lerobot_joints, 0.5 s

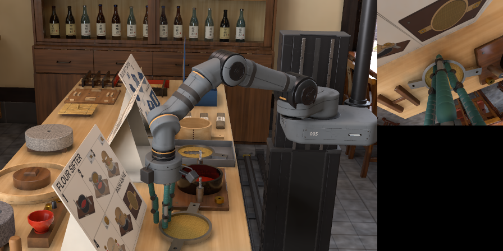R joints 39 16 62 68 -20 60 3, 434 -486 29, -6 0 -100, -95 -31 6, 25. Torso joints 768. Base. Camera 1772 -397 772, -95 -2 -32, -2 100 2
{"j1.pos": 39.0, "j2.pos": 16.1, "j3.pos": 62.3, "j4.pos": 68.2, "j5.pos": -19.7, "j6.pos": 60.1, "j7.pos": 3.1, "grip.pos": 20, "t1.pos": 768.0, "forward.pos": 0.0, "left.pos": 0.0, "turn_left.pos": 0.0}

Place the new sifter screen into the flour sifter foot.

{"j1.pos": 39.0, "j2.pos": 16.1, "j3.pos": 62.3, "j4.pos": 68.1, "j5.pos": -19.7, "j6.pos": 60.1, "j7.pos": 3.1, "grip.pos": 0, "t1.pos": 768.0, "forward.pos": -0.1, "left.pos": 0.0, "turn_left.pos": 0.0}
